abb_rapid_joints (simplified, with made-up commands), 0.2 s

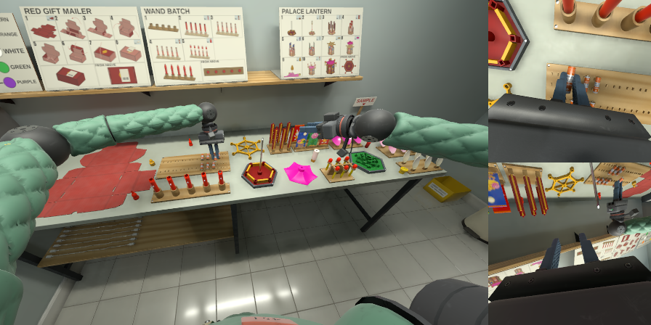R joints 121 87 -122 138 52 -30 42, 649 -331 302, 78 46 -42, -51 86 0, 36. L joints 86 29 -93 92 99 -88 56, 776 33 103, -23 -5 -97, 10 99 -8, 12. Torso joints 627. Base. Camera 145 -18 613, 74 -11 -67, -15 -99 0
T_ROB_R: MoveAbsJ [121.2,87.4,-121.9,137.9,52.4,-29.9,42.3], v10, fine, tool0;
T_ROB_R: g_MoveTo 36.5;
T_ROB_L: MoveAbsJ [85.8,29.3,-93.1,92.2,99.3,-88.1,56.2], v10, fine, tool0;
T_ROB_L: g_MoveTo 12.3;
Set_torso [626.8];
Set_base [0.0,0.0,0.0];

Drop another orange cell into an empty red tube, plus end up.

T_ROB_R: MoveAbsJ [121.1,87.4,-121.9,137.8,52.3,-29.8,42.3], v10, fine, tool0;
T_ROB_L: MoveAbsJ [86.9,37.6,-92.3,108.8,86.8,-78.6,56.5], v400, fine, tool0;
T_ROB_L: g_MoveTo 0.2;
Set_torso [627.7];
